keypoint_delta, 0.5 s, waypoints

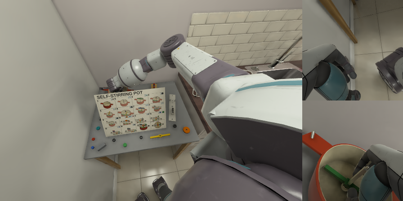R -277 703 651, -2 100 3, 1 -3 100, 16, tips 24 32 134, 26 81 136, 9 55 88. L -200 972 -177, 27 89 -36, 53 -45 -72, 30, tips 21 -33 153, 30 -83 154, 6 -83 155. Base. Head -36 51. Camera 1533, 0 78 63, 100 0 0

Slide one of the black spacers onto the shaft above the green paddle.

R509397488501500505501500496t500500500i500501500m500499505 L500500500503498496498502503t500500500i500499500m500500500 B500500500
